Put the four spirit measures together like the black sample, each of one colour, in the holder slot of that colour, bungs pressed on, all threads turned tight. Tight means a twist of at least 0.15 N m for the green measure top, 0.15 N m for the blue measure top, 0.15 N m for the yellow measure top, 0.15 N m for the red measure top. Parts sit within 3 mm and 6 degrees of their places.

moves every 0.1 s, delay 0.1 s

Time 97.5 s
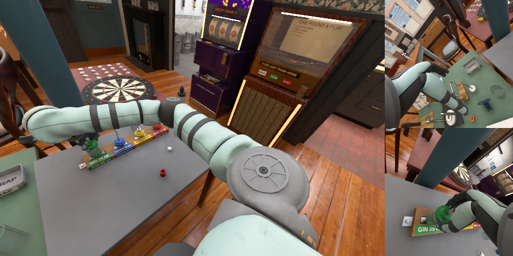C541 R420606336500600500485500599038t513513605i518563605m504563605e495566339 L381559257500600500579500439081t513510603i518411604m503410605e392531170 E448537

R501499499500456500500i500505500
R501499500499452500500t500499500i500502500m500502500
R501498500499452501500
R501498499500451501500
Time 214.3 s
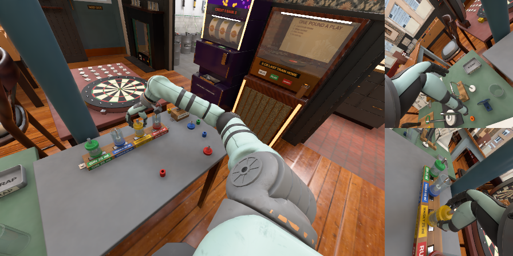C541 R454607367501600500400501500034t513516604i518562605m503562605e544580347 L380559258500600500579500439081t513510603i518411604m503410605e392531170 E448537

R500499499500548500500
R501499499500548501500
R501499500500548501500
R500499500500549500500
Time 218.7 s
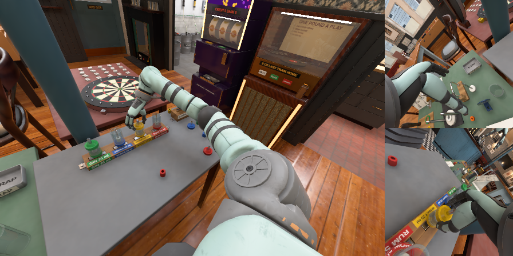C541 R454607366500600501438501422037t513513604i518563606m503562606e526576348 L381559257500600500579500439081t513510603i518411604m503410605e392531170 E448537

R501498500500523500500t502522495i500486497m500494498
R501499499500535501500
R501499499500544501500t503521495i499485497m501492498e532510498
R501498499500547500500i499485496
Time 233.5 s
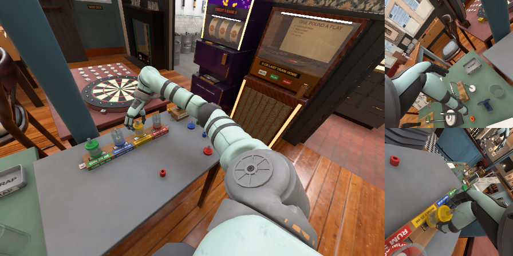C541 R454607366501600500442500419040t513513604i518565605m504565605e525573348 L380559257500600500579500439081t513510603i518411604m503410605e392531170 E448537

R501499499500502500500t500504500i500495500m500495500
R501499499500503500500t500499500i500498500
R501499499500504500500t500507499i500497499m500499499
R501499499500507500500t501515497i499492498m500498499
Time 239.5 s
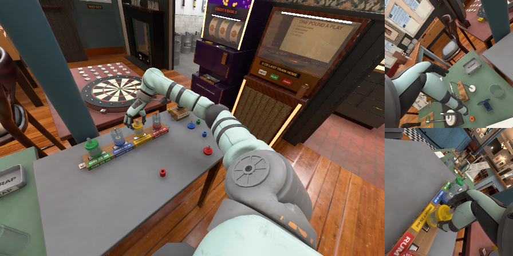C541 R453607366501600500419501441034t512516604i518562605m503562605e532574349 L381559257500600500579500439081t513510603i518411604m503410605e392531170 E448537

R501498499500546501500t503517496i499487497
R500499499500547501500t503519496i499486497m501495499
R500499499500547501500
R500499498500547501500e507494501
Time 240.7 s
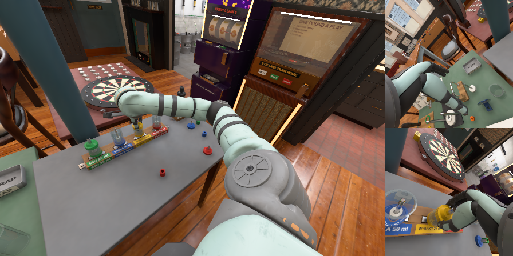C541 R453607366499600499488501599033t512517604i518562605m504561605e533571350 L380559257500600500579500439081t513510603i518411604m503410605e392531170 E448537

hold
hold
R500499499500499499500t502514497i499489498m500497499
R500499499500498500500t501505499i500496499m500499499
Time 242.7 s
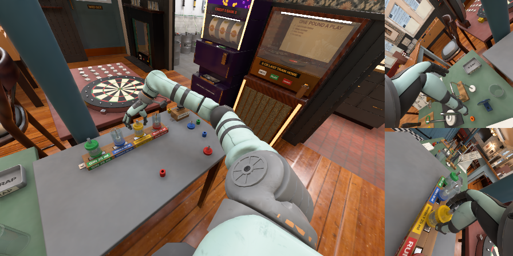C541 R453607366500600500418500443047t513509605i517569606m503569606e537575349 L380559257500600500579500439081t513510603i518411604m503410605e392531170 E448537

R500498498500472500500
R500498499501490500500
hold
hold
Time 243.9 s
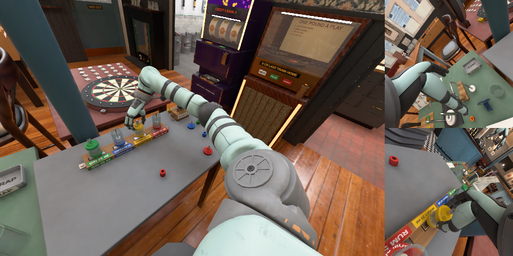C541 R454607366500600500441500420036t512514605i517563606m503563606e526573349 L381559257500600500579500439081t513510603i518411604m503410605e392531170 E448537

R501499499500504500500t501505499i500497499m500499499
R501498499500507500500t501515497i500493498m500498498
R501499499500514500500t502518497i500491498
R501499499500523500500t501516497m500497499
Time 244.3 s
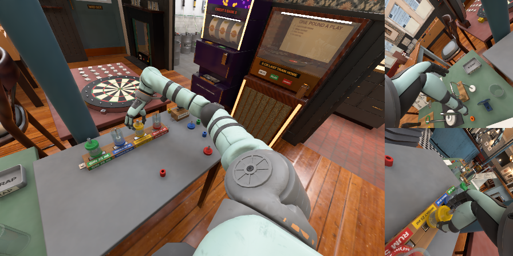C541 R454607366501600500433500425034t512515604i518561605m503561605e528573349 L381559257500600500579500439081t513510603i518411604m503410605e392531170 E448537

R501498499501535500500i500490498m500496499
R501498499501545500500t502516497i499488498m500494499
R501499499500548500500t503518496i499487497
R500499499500548501500t503521495i499486496m500493498e524495499
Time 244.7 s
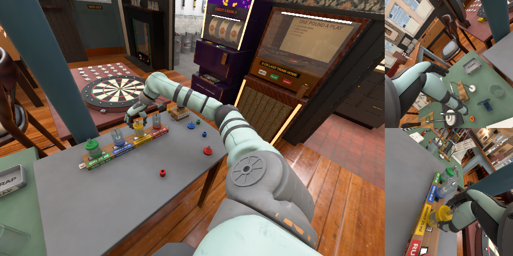C541 R454607366502600500404502474033t511515604i518561605m503561605e540574349 L381559257500600500579500439081t513510603i518411604m503410605e392531170 E448537

R500499499501549501500
R500499499501549500500
R501499498501549500500t504521495i499487497m501495499e493497502
R500498498501549500500
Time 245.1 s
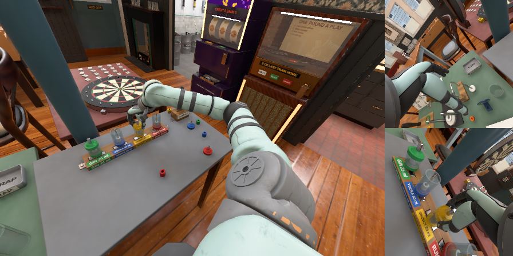C541 R453607366502600500411502546033t511515604i518561605m503560605e547570349 L380559258500600500579500439081t513510603i518411604m503410605e392531170 E448537

R500499499501550500500
R500499499501550500500
R501498499501549500500
R500498499501546499500
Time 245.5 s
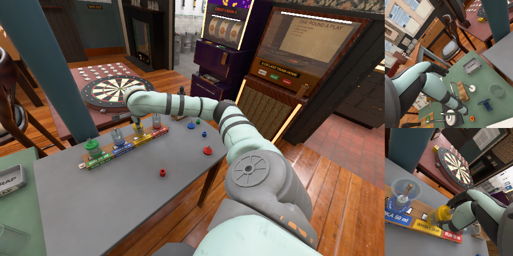C541 R454607366500600499467501594033t512516604i517561605m503561605e538570350 L380559257500600500579500439081t513510603i518411604m503410605e392531170 E448537

R500498499501528499500
R500498499501510499500
hold
hold
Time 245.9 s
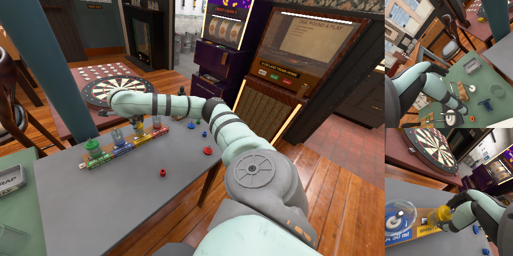C541 R454607366500600500501500600033t511516604i517561605m503561605e528569350 L381559257500600500579500439081t513510603i518411604m503410605e392531170 E448537

R501498499500499500500t503515497i500489498m500495499
R501498499500498500500t501505499i500496499m500498499
R501498499500497500500t500499500i500501500m500501500
R501498499500495500500t500499500
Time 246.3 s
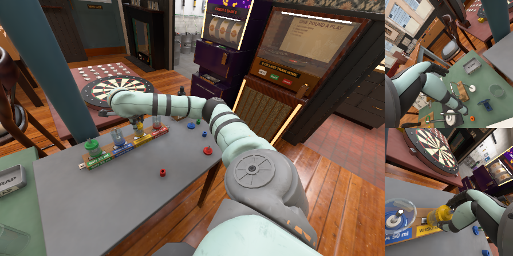C541 R454607366501600500499500600034t512515604i518562605m503561605e528569350 L381559257500600500579500439081t513510603i518411604m503410605e392531170 E448537

R501498499500488500500t500499500i500502500m500502500
R501498499500479500500t500498500i500502500m500503500
R501499500499467500500t500495500i500506500m500507500
R501498500499457500500i500506500
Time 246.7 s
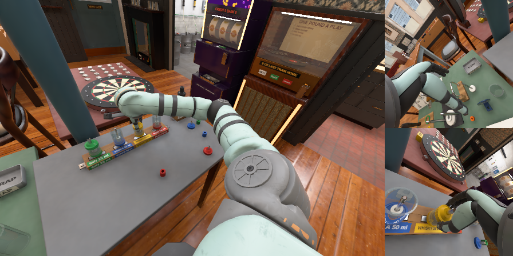C541 R454607366501600500474501597039t512513604i518565605m503564605e533570350 L381559257500600500579500439081t513510603i518411604m503410605e392531170 E448537

R502498500500453501500t501497500i500504500m500504500
R501498500500456501500
R501497500500473501500
R501498500500491501500
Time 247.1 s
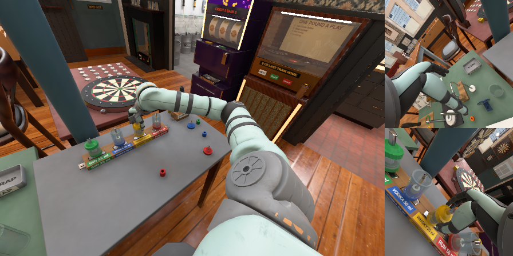C541 R454607366501600500421501562047t512510604i518569605m503569605e545570350 L380559257500600500579500439081t513510603i518411604m503410605e392531170 E448537

R500499499
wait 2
R501498499
Rt500506500i500495500m500495500
hold
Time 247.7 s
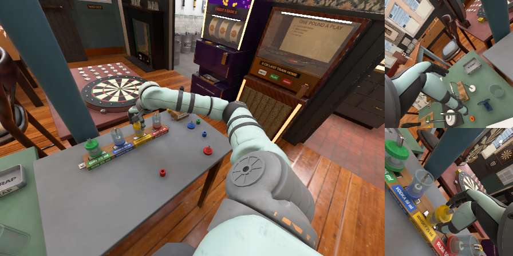C541 R454607366501600500419500559047t513510604i518569605m503569605e547570349 L381559257500600500579500439081t513510603i518411604m503410605e392531170 E448537

R500499499i500495500m500495500
R500499499500501500500t500504500i500495500m500495500
Rt500504500i500495500m500495500
Rt500499500i500499500m500495500
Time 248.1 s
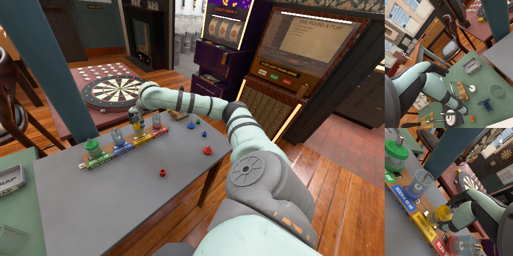C541 R454607367501600500419500559037t513515604i518564605m503564605e547570349 L380559257500600500579500439081t513510603i518411604m503410605e392531170 E448537

R500499499499501501500t501505499i500496499m500498499
Rt502519496i499488497m500495498
R501499499500502500500t503532491i499481495m500492497
R501498499501503500500t503530491m501491497
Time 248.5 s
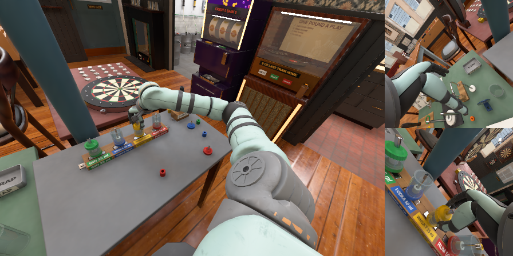C541 R453607367500600499420500560034t512515604i518562605m503561605e547570349 L381559257500600500579500439081t513510603i518411604m503410605e392531170 E448537

R501498499500507500500t503531490i500480494m501490497
R501498499500513500500i499479494m501489497
R500498499500518500500t504531489i499478494
R500498499500520500500t506532488m500488496
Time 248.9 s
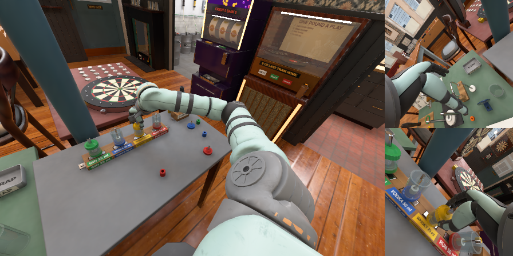C541 R454607366500600499428500569032t511517604i519562605m504561605e545570350 L380559257500600500579500439081t513510603i518411604m503410605e392531170 E448537

R501499499501520500500t508534487i499478493
R501499499501519500500
R501499499500519499500i498477492
R501498499500520499500
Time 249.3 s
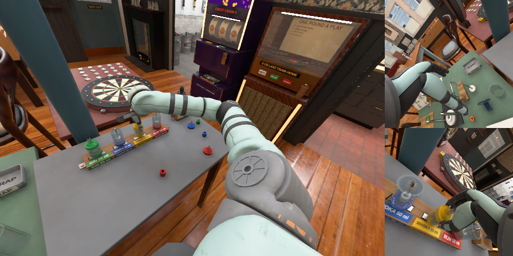C541 R454607366500600500451500587031t509518604i519561605m503561605e540570350 L381559257500600500579500439081t513510603i518411604m503410605e392531170 E448537

R501498500500520500500
R501499500500520500500t511533487
R501499499500520500500
R501498499500520500500
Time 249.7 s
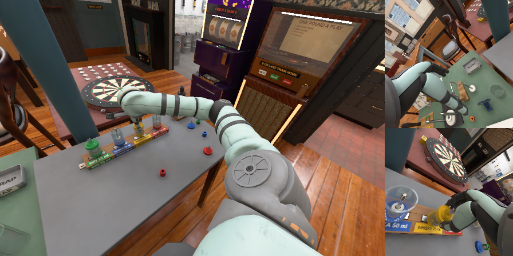C541 R454607366500600499479501598031t507518604i519561605m503561605e534570350 L381559257500600500579500439081t513510603i518411604m503410605e392531170 E448537

R501498499500516499500t514534487
hold
hold
Rt515534486
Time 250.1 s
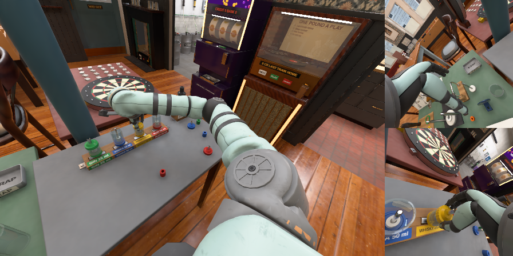C541 R454607366500600499500501600031t507518604i519561605m503561605e529569350 L381559257500600500579500439081t513510603i518411604m503410605e392531170 E448537

hold
Rt509518496i498488497m500494498
Rt499500500i500499500m500499500
Rt500499500i500501500m500501500
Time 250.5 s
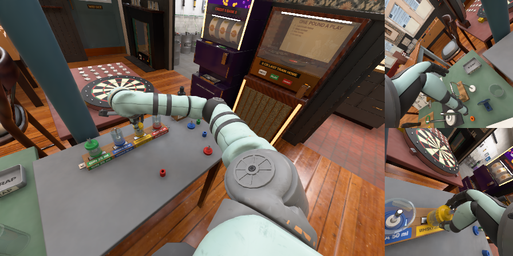C541 R454607366500600499500501600032t507517604i519561605m503561605e529569350 L381559257500600500579500439081t513510603i518411604m503410605e392531170 E448537

Rt500499500i500502500m500502500
Rt501499500i500502500m500503500
Rt501498500i500503500m500503500
Rt503491500i499509500m500508500
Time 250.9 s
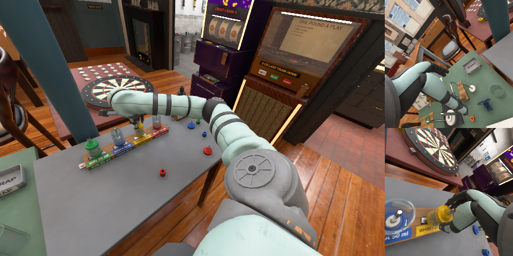C541 R454607366500600499500501600036t506515604i520564605m503564605e528569350 L381559257500600500579500439081t513510603i518411604m503410605e392531170 E448537

Rt505492500i499510500
Rt505495500i498506500m500504500
Ri499500500
Rt502501500
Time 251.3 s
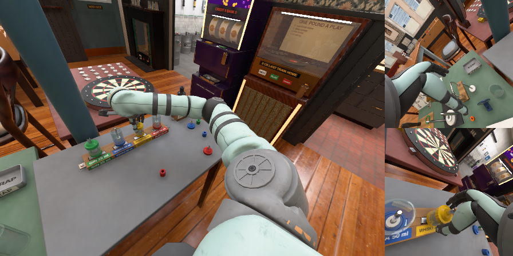C541 R454607366500600499501501600051t511508604i518572605m503570605e528569350 L381559257500600500579500439081t513510603i518411604m503410605e392531170 E448537

hold
hold
Re497512497
R500499499e496525493
Re494532489
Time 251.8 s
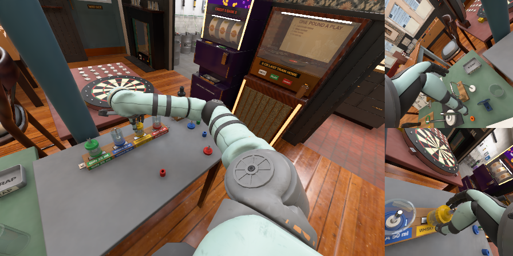C541 R454607366500600499500501600049t512508604i518570605m503570605e528571350 L381559257500600500579500439081t513510603i518411604m503410605e392531170 E448537

Re492535486
Re490536484
Re489530485
hold
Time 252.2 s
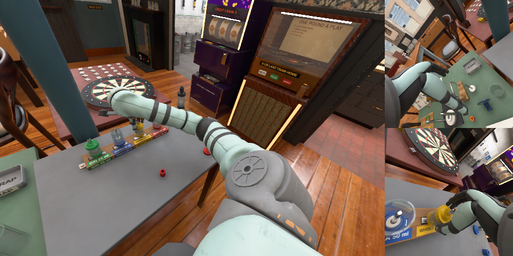C541 R454607366500600499500501600049t512508604i518570606m503570605e525585344 L381559257500600500579500439081t513510603i518411604m503410605e392531170 E448537

R501498499
hold
hold
R501490499e499492503
R502481500e502481509
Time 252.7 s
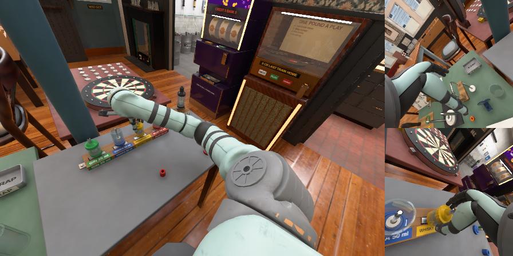C541 R454607366500600499501501600049t512508604i518570606m503570605e524589342 L381559257500600500579500439081t513510603i518411604m503410605e392531170 E448537

R507475502500496500500e510473514
R512473504500491500500e519471514
R518477507500487501500e526478510
R522482510500484501500
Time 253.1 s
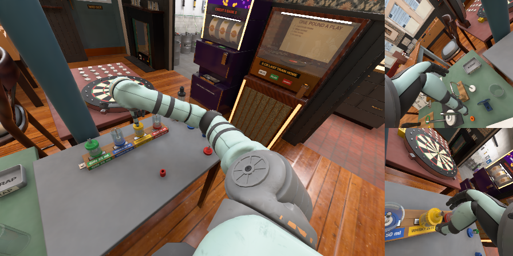C541 R456598368501600500494500600049t512508604i518570606m503570605e529578347 L381559257500600500579500439081t513510603i518411604m503410605e392531170 E448537

R524488510499483500500
R524492511500483500500
R524495511500482500500
R524497511500482500500
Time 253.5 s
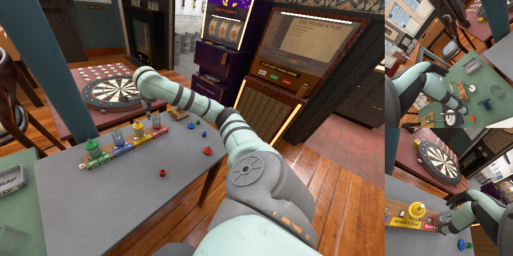C541 R466593373500600500469500595049t512508604i518570606m503570605e543576348 L380559258500600500579500439081t513510603i518411604m503410605e392531170 E448537

R524499511500482500500
R524500511500482500500e524508492
R524501510500482499500e521511491
R524503511500482499500
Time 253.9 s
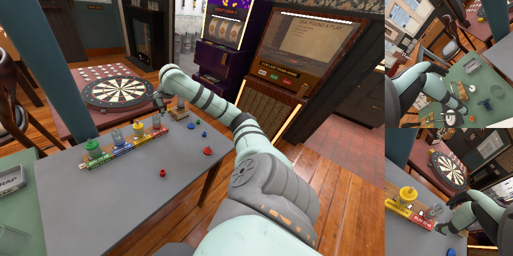C541 R476593378499600500444500583049t512508604i518570606m503570605e557579345 L380559258500600500579500439081t513510603i518411604m503410605e392531170 E448537

R524504511500482500500
R525505510500482500500
R524505510500482500500
R524506511500482499500
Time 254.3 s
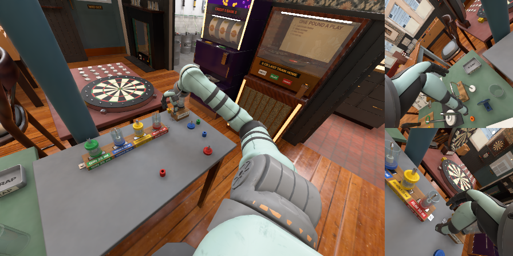C541 R487595383500600499423500564049t512508604i518570606m503570605e565583340 L380559258500600500579500439081t513510603i518411604m503410605e392531170 E448537

R524508511501482499500
R524509510501482500500e502510494
R524510510500482500500
R524512510500482499500
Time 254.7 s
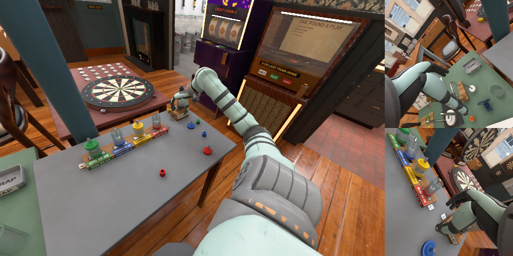C541 R498599388499600500408500540049t512509604i518570606m503570605e569587337 L380559258500600500579500439081t513510603i518411604m503410605e392531170 E448537

R523514510500483499500
R522515510500483500500
R520517508501485500500
R516519506501488499500
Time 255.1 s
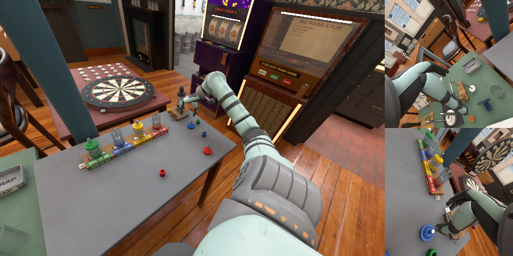C541 R508606393499600499401499514049t512508604i518570606m503570605e568588337 L380559258500600500579500439081t513510603i518411604m503410605e391531170 E448537

R510518504500492499500
R505514501500496499500
R503506499
R501500499
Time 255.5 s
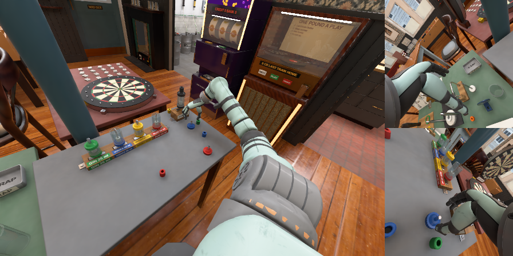C541 R513614396500600499400500500049t512508604i518570606m503570605e567590336 L380559258500600500579500439081t513510603i518411604m503410605e391531170 E448537

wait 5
R500498498
hold
hold
R500504498501500501500
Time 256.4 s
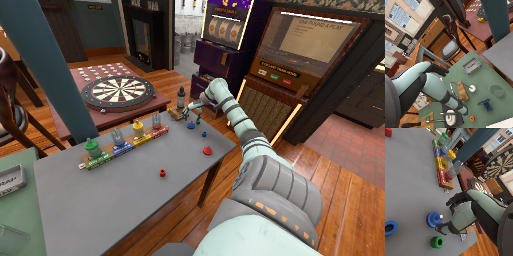C541 R513615396500600499400500500049t512508604i518570606m503570605e567590336 L380559258500600500579500439081t513510603i518411604m503410605e392531170 E448537

R500512498e494511496
R500517499e492513496
R500520499
R500517499
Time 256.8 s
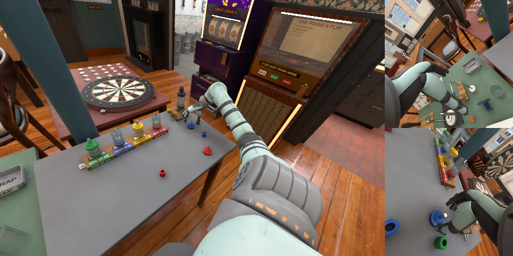C541 R513620396499600500400499500049t512508604i518570606m503570605e565594335 L380559258500600500579500439081t513510603i518411604m503410605e391531170 E448537

R500511499
R500504498
hold
hold
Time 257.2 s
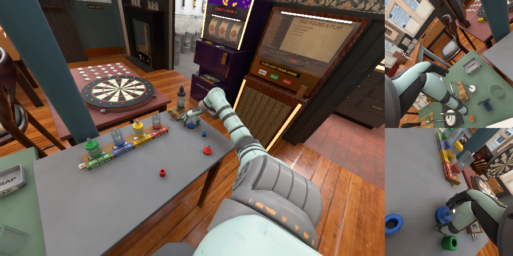C541 R513626396499600500400499500049t512508604i518570606m503570605e564597333 L380559258500600500579500439081t513510603i518411604m503410605e392531170 E448537

hold
Rt501505500i500495500m500495500
R500499499
Rt500505500m500495500
Rt500505500i500495500m500495500
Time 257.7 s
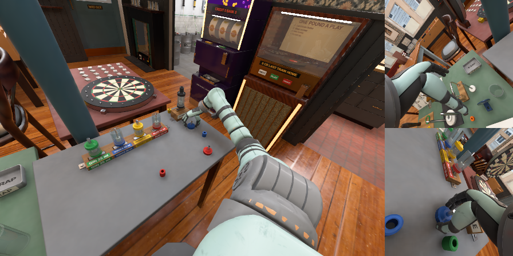C541 R513626396499600500400499500042t513512604i518566606m503566605e564597333 L380559258500600500579500439081t513510603i518411604m503410605e392531170 E448537

Ri500494500m500495500
Rt500500501m500495500
Rt500499500m500500499
Rt501507499i500497499m500499499
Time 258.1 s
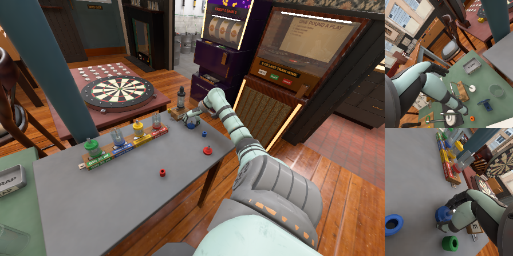C541 R513626396499600500400499500037t512513605i518562606m503562606e564597333 L380559258500600500579500439081t513510603i518411604m503410605e392531170 E448537

Rt501514498i499494499m500497499
Rt501519497i499491498m500494499
Rt501511498i499493498m500496499
Rt501511498i500492498m501495499
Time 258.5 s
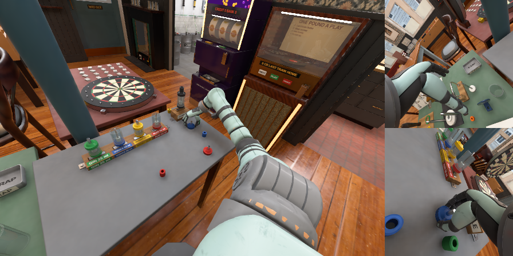C541 R513626396499600500400499500034t513516604i518562605m503562605e564597333 L380559258500600500579500439081t513510603i518411604m503410605e392531170 E448537

hold
R501499499i500492499
R501496499
R500491498
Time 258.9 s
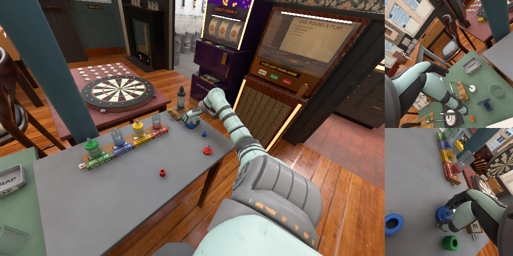C541 R513626396499600500400499500034t513515604i518561605m504562605e564597333 L380559258500600500579500439081t513510603i518411604m503410605e392531170 E448537

R498483497501499500500
R495476496501497500500
R489471492500495500500
R481468487500493500500
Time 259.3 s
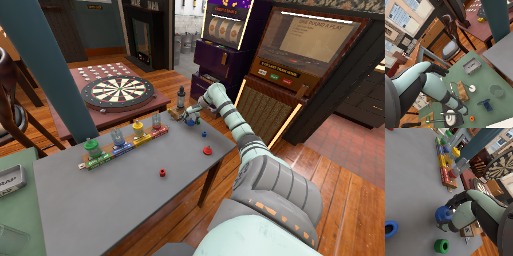C541 R511619395500600501400500497034t513515604i518561605m504562605e565594334 L380559258500600500579500439081t513510603i518411604m503410605e391531170 E448537

R473467482500491500500t500513498m500495499
R468469479499488500500t501514497i499491498e485487512
R465471477499487500500t501516497i499490498m500494499e480488513
R463474477500486500500t501517496i499489497m500493498
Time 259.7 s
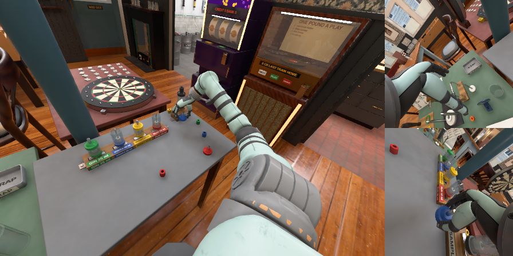C541 R498606387500600501402500482034t513515604i518561605m503562605e562588339 L380559258500600500579500439081t513510603i518411604m503410605e391531170 E448537

R461477476500486500500t501517497
R461479475499486501500
R460481474499485501500
R459483474500485501500e464493509
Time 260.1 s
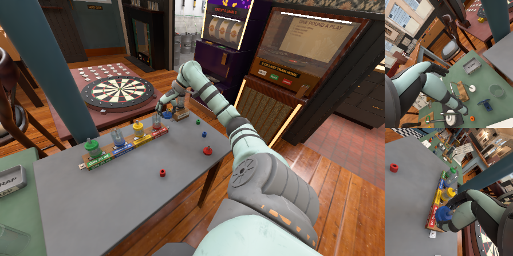C541 R481597377501600500408501461034t513515604i518561605m503561605e553583344 L380559258500600500579500439081t513510603i518411604m503410605e392531170 E448537

R459485474500485500500e462495506
R459487474500484500500t501515497i500492499m501495499e459494505
R459488474500484501500t501516496i500491498e458493502
R458490473500485501500t501517496i500490498e456493499
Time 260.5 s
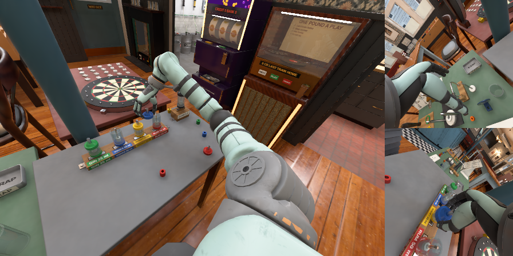C541 R463591366501600501420501440034t513515604i518561605m503562605e537579347 L381559257500600500579500439081t513510603i518411604m503410605e392531170 E448537

R459494473500485501500m500494498e456494496
R461498475500485501500e456496493
R466503478500487500500
R473508482500490500500
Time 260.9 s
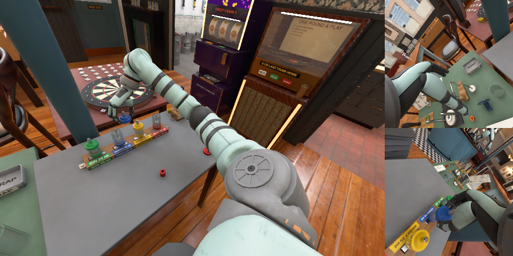C541 R445590355501600500436501423034t513515604i518561605m503562605e518576346 L381559257500600500579500439081t513510603i518411604m503410605e392531170 E448537

R482510487500494501500
R491510493500497501500
R498508497
hold
